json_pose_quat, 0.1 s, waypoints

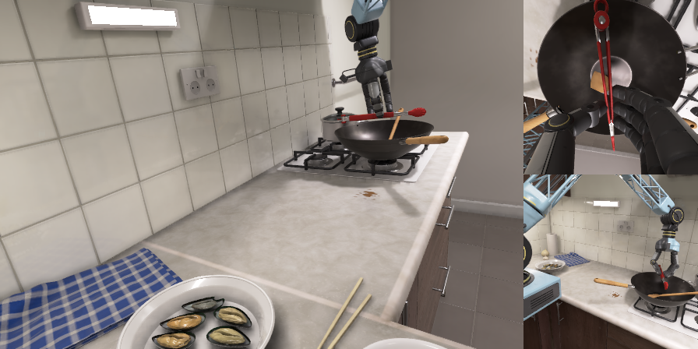R 582 -411 198, -18 -4 -98, 18 -98 0, 8, tips 0 -18 174, 30 9 177, 0 13 177, -30 16 177. Camera 310 746 390, 53 -79 -31, -84 -52 -12
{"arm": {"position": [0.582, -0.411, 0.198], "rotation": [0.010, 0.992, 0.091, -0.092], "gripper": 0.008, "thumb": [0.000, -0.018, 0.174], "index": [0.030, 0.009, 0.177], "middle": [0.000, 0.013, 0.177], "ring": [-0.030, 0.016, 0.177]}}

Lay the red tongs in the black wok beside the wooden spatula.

{"arm": {"position": [0.581, -0.417, 0.160], "rotation": [0.013, 0.992, 0.088, -0.091], "gripper": 0.000, "thumb": [0.000, -0.009, 0.171], "index": [0.030, 0.003, 0.174], "middle": [0.000, 0.007, 0.174], "ring": [-0.030, 0.013, 0.175]}}
